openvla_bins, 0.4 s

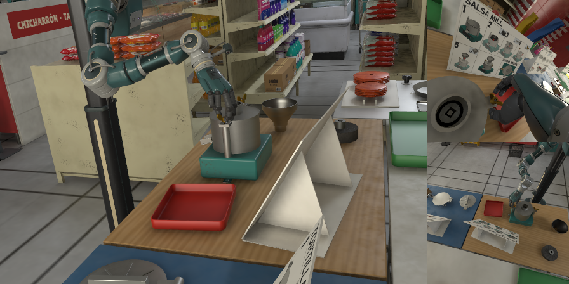R 30 -79 1283, 9 93 36, 52 27 -81, 35, tips 15 22 124, 24 72 126, 7 73 125, -10 40 66, -21 39 59. Base. Camera 588, -9 -93 -36

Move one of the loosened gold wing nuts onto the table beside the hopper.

129 131 129 128 128 128 39 128 133 128 128 122 128 128 122 128 128 128 128 128 128 128 128 128 128
